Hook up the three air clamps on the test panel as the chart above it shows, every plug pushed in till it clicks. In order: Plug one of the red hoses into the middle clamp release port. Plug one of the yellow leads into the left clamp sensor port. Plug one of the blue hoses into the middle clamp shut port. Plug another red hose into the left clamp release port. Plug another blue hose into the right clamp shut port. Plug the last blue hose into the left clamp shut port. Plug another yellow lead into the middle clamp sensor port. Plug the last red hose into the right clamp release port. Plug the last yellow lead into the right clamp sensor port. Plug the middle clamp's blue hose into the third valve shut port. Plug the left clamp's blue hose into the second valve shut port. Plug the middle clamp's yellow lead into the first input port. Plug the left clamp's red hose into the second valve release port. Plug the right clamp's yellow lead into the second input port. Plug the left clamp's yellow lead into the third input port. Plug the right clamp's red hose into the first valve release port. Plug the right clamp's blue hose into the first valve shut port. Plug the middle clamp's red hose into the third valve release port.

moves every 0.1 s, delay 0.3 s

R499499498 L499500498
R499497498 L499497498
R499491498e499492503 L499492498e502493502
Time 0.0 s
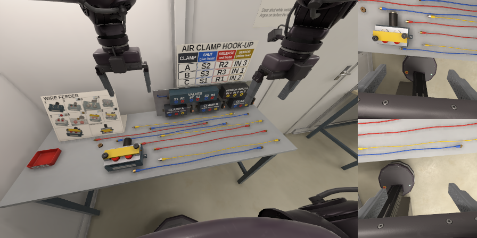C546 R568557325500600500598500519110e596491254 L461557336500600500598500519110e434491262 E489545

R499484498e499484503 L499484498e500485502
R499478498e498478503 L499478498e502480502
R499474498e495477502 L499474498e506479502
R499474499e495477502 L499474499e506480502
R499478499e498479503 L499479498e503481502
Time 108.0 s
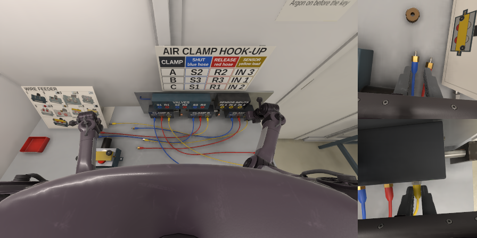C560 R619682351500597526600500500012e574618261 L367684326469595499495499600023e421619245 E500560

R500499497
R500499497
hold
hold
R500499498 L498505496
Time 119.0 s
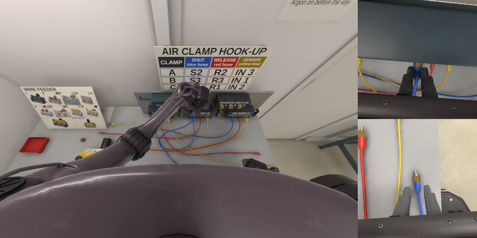C560 R598687266531595502506500400022e557603184 L525652351501596528600499500012e461605282 E500560

R500509499
R499504499
hold
R498500499500500500478 L498499498500500500510
hold
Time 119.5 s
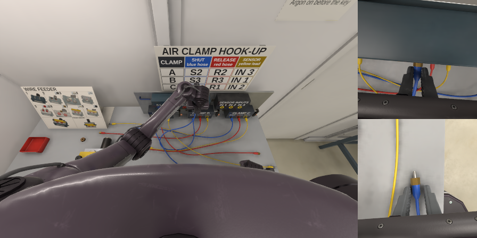C560 R598694266530595502509500400022e556605186 L525652351501596528600500500012e461605282 E500560

hold
hold
hold
hold
hold
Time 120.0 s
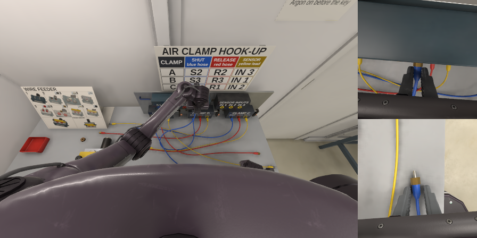C560 R598694266531595502509500400020e556605187 L525652351501596528600500499018e461605282 E500560

hold
hold
hold
L500499499
hold
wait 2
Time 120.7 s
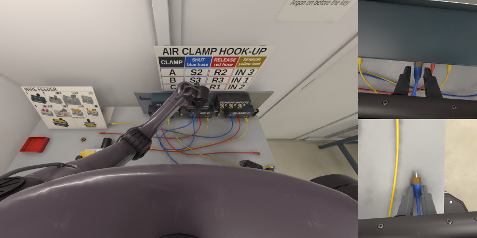C560 R598694266530595502509500400012e556605187 L525652351500596528600500500022e462605282 E500560

R500495498500499500500 L499495498501500499500
R499490498 L497491497503499499500
R498482500500498500500 L489490495504497498500
R495474502500496500500 L481490493505494497500
R489467505500493500500 L468495493505490497500
R483463510501491499500 L457501492505486497500e470515483
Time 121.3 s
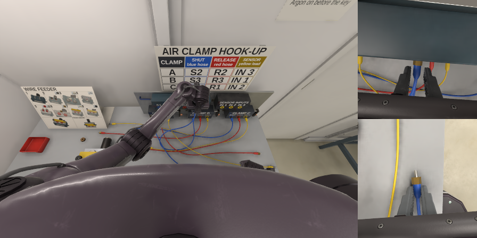C560 R598692266530595503510500400012e556604186 L525651350501595530600499500022e461606281 E500560

R477462516500488499500e553487497 L450506491505484497500e464514481
R471462520500485500500e569488508 L447509491504483497500e461513479
R468462522500484501500e575488522 L446510492504482497500
R466462522500484501500e570489534 L445509493504482498500
R466462522499484501500e557494541 L445507494503482498500
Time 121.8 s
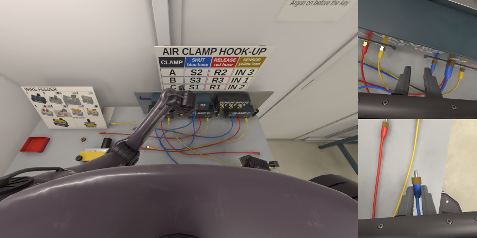C560 R591674271530595508524500403012e571598182 L507650347499592539598492520022e447615272 E500560

R465463522499484500500e539501542 L444505495502482498500
R463469523500484500500e521511540 L443502497501483499500
R461476525501484500500 L444500498500483499500
R458485529500484501500 L444500499500483500500
R457492531500484501500 L444500499500483500500
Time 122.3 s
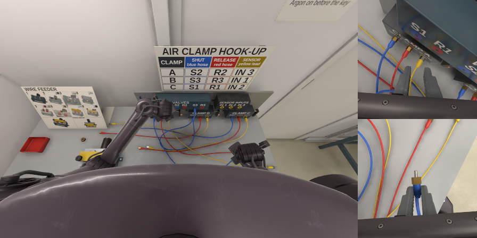C560 R573654283526595515552499415012e605592200 L477654344490590543585485551022e427618260 E500560

R454496533500484501500 L444500500500482500500
R453498533500484501500 L445500499500482500500
R453499532501483501500 L445502500500483499500
R454499531501483501500 L446506500499483499500
R455500531500483501500 L449512502498483499500e492496507
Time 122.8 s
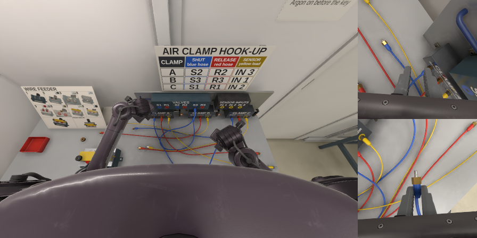C560 R549646301520595523577499437012e598610226 L444654344476590536561484578022e422619248 E500560

R455501532500483501500 L452517504496483499500e491494513
R455502533501484500500 L453521506495483499500e490493516
R455502532501484500500 L454524505495484498500e489492518
R456502531500483501500 L455525506495484498500
R458503531500483501500 L456524506495484498500
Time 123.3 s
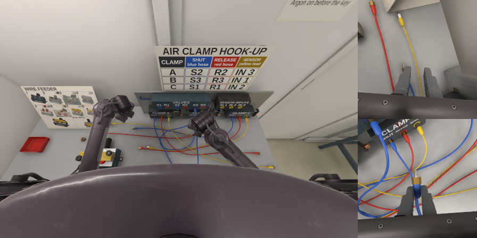C560 R524647318511595528593499465012e579620245 L416661345469592523532488594022e418617250 E500560

R465505529500486501500 L459524505495484498500
R473506527501489501500 L464524504496486498500
R484507523501492501500 L473523503497489499500
R493507518500495501500 L483520502498492500500
R499506512 L492513500
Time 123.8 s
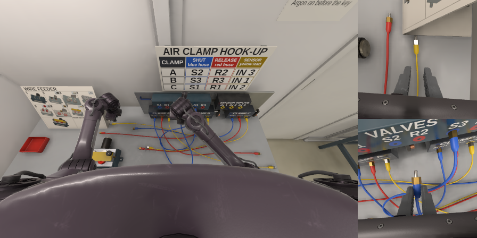C560 R504649334503596529600499491012e563621255 L393674349469595505504496600022e414612260 E500560

R501504506 L498507499500499501500
R502501502501500500500 L501503499
hold
hold
hold
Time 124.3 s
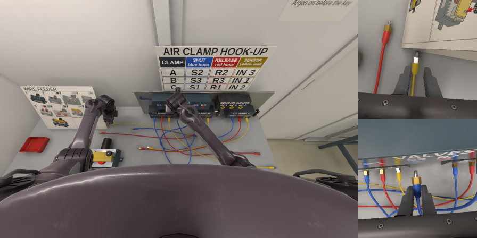C560 R498653343500596529600500500012e557620259 L384684350469595497491500600022e412608266 E500560

hold
hold
R503499499 L503498499
hold
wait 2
R501500502
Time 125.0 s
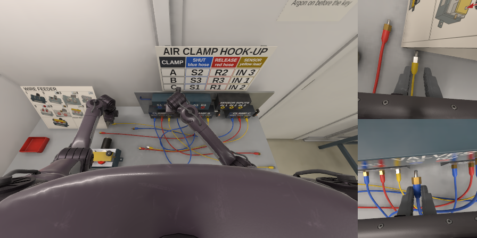C560 R499653344500595530600500500012e557620259 L385684350469595497491500600022e412608267 E500560

R501500505499500500500
R501499507
R501499507
R502499507
R502498507 L502498498
R501498508
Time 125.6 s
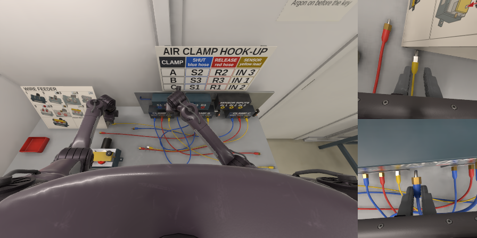C560 R499653346500596529600500500012e555619261 L385685350469595497491500600022e412608267 E500560

R501497510
R501497510
R501497511
R501497511
hold
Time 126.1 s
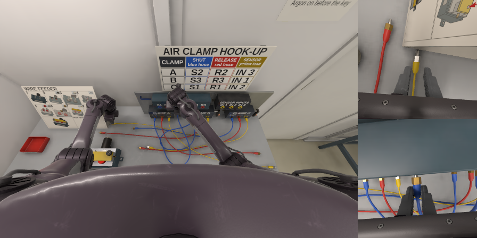C560 R499653350501596528600499500012e553618264 L385684350469595497491500600022e412608268 E500560

R501498504
R501498502
R501499499
R501499497
R501499497
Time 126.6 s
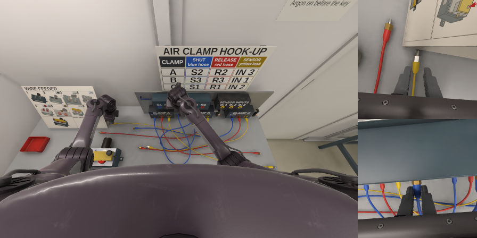C560 R499653351501596527600499500012e552618265 L385684351469595497491500600022e412608268 E500560

hold
hold
hold
L499504496
R501498499 L497510494500501499500
